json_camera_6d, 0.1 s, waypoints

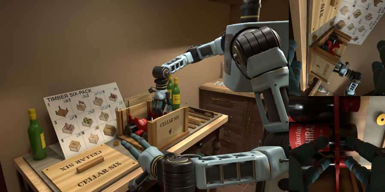R 98 89 1163, 6 96 29, 69 -25 68, 23, tips 18 -20 131, 19 20 131, -19 20 131, -19 -18 131. L -14 191 659, -40 8 91, -51 -85 -14, 112, tips 19 66 131, 19 -66 131, -19 -66 131, -19 66 131. Base. Camera 533, -3 -96 -27
{"right": {"position": [0.098, 0.089, 1.163], "rotation": [-0.718, -0.159, 0.678, 0.693, -0.245, 0.677], "gripper": 0.023, "thumb": [0.018, -0.020, 0.131], "index": [0.019, 0.020, 0.131], "middle": [-0.019, 0.020, 0.131], "ring": [-0.019, -0.018, 0.131]}, "left": {"position": [-0.014, 0.191, 0.659], "rotation": [-0.764, 0.521, -0.380, -0.508, -0.850, -0.142], "gripper": 0.112, "thumb": [0.019, 0.066, 0.131], "index": [0.019, -0.066, 0.131], "middle": [-0.019, -0.066, 0.131], "ring": [-0.019, 0.066, 0.131]}, "base": [0.000, 0.000, 0.000]}

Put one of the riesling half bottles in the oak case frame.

{"right": {"position": [0.097, 0.040, 1.153], "rotation": [-0.714, -0.161, 0.681, 0.698, -0.234, 0.676], "gripper": 0.039, "thumb": [0.018, -0.027, 0.130], "index": [0.019, 0.027, 0.131], "middle": [-0.019, 0.027, 0.131], "ring": [-0.019, -0.027, 0.130]}, "left": {"position": [-0.013, 0.191, 0.659], "rotation": [-0.770, 0.517, -0.373, -0.502, -0.853, -0.145], "gripper": 0.112, "thumb": [0.019, 0.066, 0.131], "index": [0.019, -0.066, 0.131], "middle": [-0.019, -0.066, 0.131], "ring": [-0.019, 0.066, 0.131]}, "base": [0.000, -0.001, 0.000]}
